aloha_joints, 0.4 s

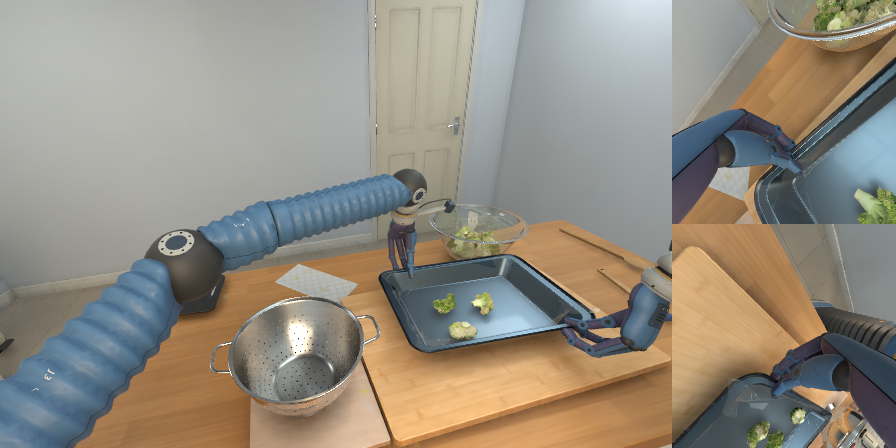R joints 103 29 -86 53 -61 97 -12, 964 -189 87, 31 72 -62, -74 -22 -64, 0, tips 8 37 143, 24 43 142, 6 55 143, -10 61 138. L joints 113 17 -108 47 99 -86 71, 988 160 83, -31 -29 -91, -67 -61 42, 0, tips 14 -31 145, 24 -45 143, 9 -45 142, -11 -49 137. Torso joints 257. Camera 335 -81 559, 73 52 -43, 55 -83 -7
[1.973, 0.295, -1.893, 0.824, 1.724, -1.505, 1.237, 0.00, 0.014, -0.031, 0.145, 0.024, -0.045, 0.143, 0.009, -0.045, 0.142, -0.011, -0.049, 0.137, 1.795, 0.512, -1.507, 0.932, -1.062, 1.687, -0.216, 0.00, 0.008, 0.037, 0.143, 0.024, 0.043, 0.142, 0.006, 0.055, 0.143, -0.010, 0.061, 0.138, 0.257]

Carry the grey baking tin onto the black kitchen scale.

[2.020, 0.336, -1.885, 0.937, 1.732, -1.517, 1.231, 0.00, 0.019, -0.078, 0.134, 0.015, -0.020, 0.128, 0.006, -0.031, 0.135, -0.010, -0.043, 0.135, 1.816, 0.643, -1.487, 1.181, -1.039, 1.632, -0.028, 0.00, 0.019, 0.080, 0.132, 0.015, 0.018, 0.128, 0.005, 0.040, 0.135, -0.010, 0.054, 0.135, 0.257]
